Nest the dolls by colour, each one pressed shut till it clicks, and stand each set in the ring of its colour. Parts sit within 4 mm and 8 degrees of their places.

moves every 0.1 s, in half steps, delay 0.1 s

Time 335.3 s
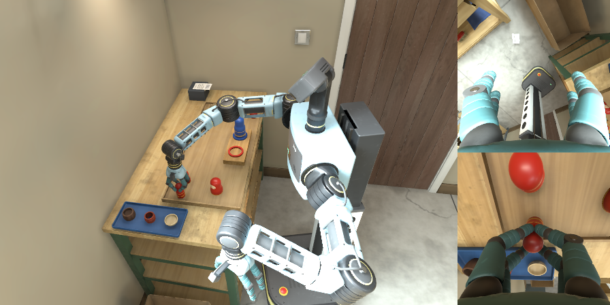C543 R425765482495600497597505478000t519493629i519509629m481511629r481488631e487696531 L494706348500600500427500569111t519566631i519434631m481434631r481566631e561685334

R501472502
R502452503
R507430510
R510414522
R519406545
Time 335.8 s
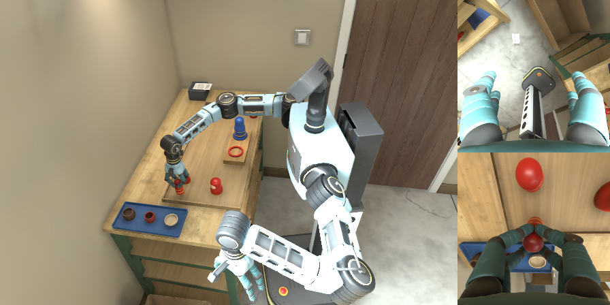C543 R425758482495600497597505478000t519492629i519509629m481512630r481488631e487693533 L494706348500600500427500569111t519566631i519434631m481434631r481566631e561686334

R527408571
R538422598502498499500
R545440615
R552460622
R554474625501498497500
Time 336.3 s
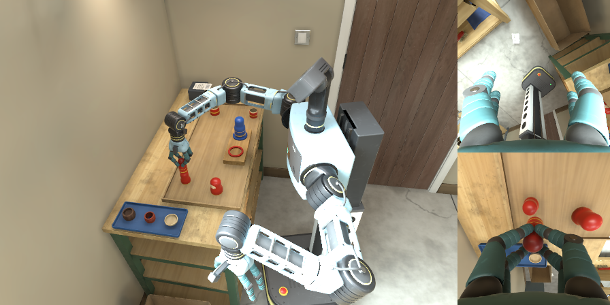C543 R432740500494600498598505478000t519492629i519509629m481512630r481488631e492684549 L494706348500600500427500569111t519566631i519434631m481434631r481566631e561686334

R558484627
R560490626501498494500
R562494627e576500579
R563494624
R566494622
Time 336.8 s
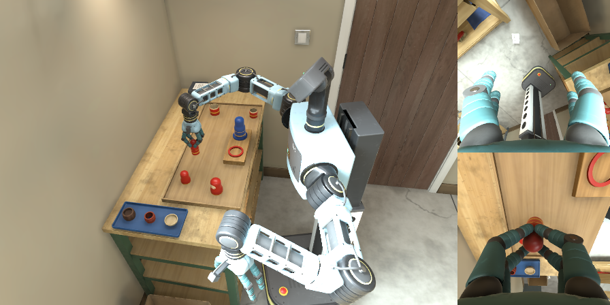C543 R444736527496600498598504479000t519492629i519509629m481512630r481488631e508684570 L494706348500600500427500569111t519566631i519434631m481434631r481566631e561686334

R569494622502498496500
R571494621
R571494621
R572494620
R576494618502498496500
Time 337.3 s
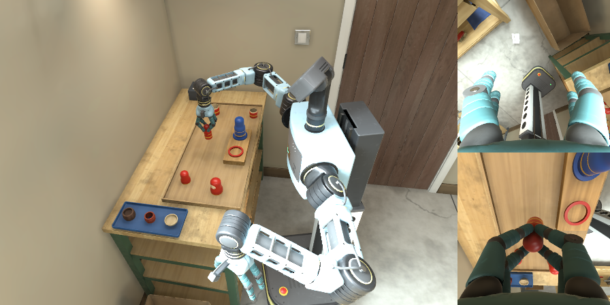C543 R458735553497600498598503480000t519492629i519509629m481512630r481488631e528686583 L494706348500600500427500569111t519566631i519434631m481434631r481566631e561685334

R577494617
R579496616
R581498614
R584500612e587520503
R584506609502498496500e582524500
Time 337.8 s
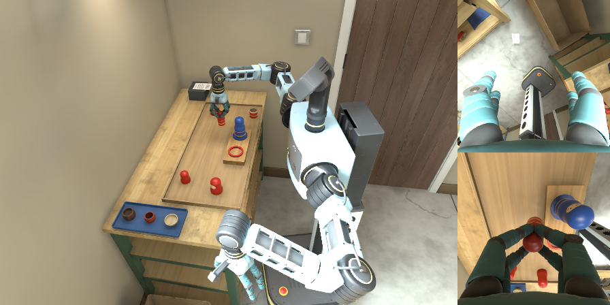C543 R475734577498600499598502481000t519492629i519509629m481512630r481488631e549690589 L494706348500600500427500569111t519566631i519434631m481434631r481566631e561685334

R584514605e577522496
R575530592
R563540578
R543544553
R525540529
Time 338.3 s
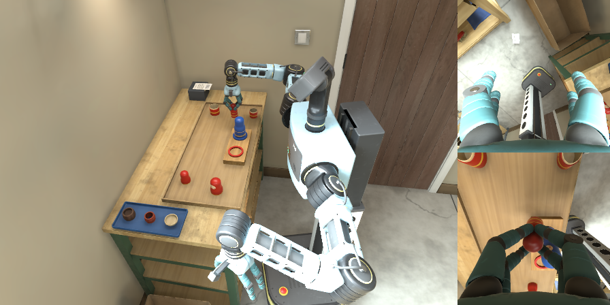C543 R491739598499600499598500482000t519492629i519509629m481512630r481488631e565694588 L494706348500600500427500569111t519566631i519434631m481434631r481566631e561685334

R512526511502500499500
hold
hold
hold
hold
hold
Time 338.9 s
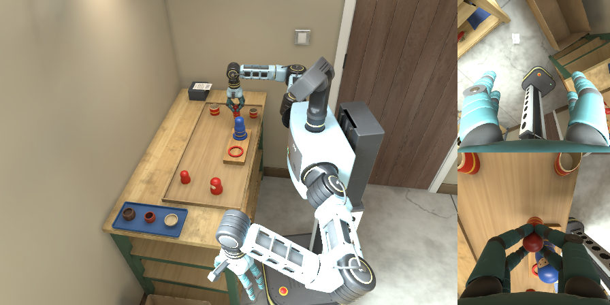C543 R493744600500600500598500482000t519492629i519509629m481512630r481488631e568694587 L494706348500600500427500569111t519566631i519434631m481434631r481566631e561685334

R502500499
R501500497
hold
hold
R503498498
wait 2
B500498496
B501489483
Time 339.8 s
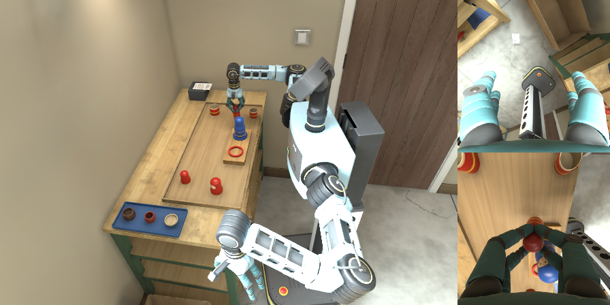C543 R493744600500600500598500482000t519492629i519509629m481512630r481488631e568694587 L494706348500600500427500569111t519566631i519434631m481434631r481566631e561685334

B501478464
B501470450
B501468447
B502473456
B501483473
